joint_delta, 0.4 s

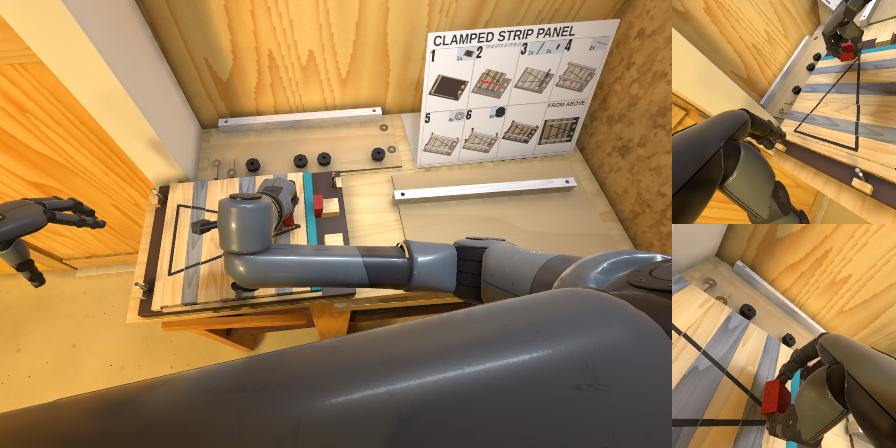R joints 26 14 -70 103 -11 -103 89, 445 34 95, 2 -9 -100, 95 -30 4, 17, tips 15 23 123, 25 68 124, 6 44 67, -13 40 59. L joints -25 48 22 131 73 -74 -27, 400 379 191, 1 0 -100, -78 62 -1, 96, tips 17 13 122, 29 -106 123, 6 -107 125, -18 -107 121. Torso joints 834. Base. Head -12 63. Camera 112 -12 678, 44 -9 -89, -21 -98 0

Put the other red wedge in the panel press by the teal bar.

R318701572697483798617486t505520495i499481494m500501496r500501498 L500500500501499500501500 B500500500 E499499
